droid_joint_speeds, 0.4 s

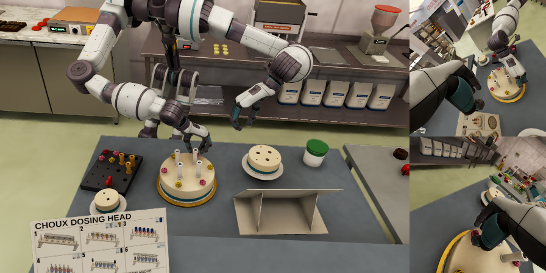R joints 84 -2 -91 87 88 -59 -43, 435 362 127, 0 0 -100, -57 82 0, 26, tips 22 35 153, 30 81 154, 6 82 154. L joints -16 72 50 111 103 -76 -38, 492 562 374, 0 0 -100, -71 71 0, 28, tips 21 -34 153, 30 -82 155, 6 -82 155. Torso joints 495. Base. Camera 1443 704 1021, -76 -23 -61, -35 93 8

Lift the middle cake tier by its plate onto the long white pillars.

[0.21, 0.01, 0.11, 0.17, 0.12, -0.11, 0.18, 0.77, 0.000, -0.002, 0.000, 0.000, 0.002, 0.000, 0.000, 0.000, 0.000, 0.00, 0.00, 0.00, 0.00, 0.00, 0.00, 0.00, 0.76, 0.000, 0.000, 0.000, 0.000, 0.000, 0.000, 0.000, 0.000, 0.000, -0.001, 0.000, 0.000, 0.000]
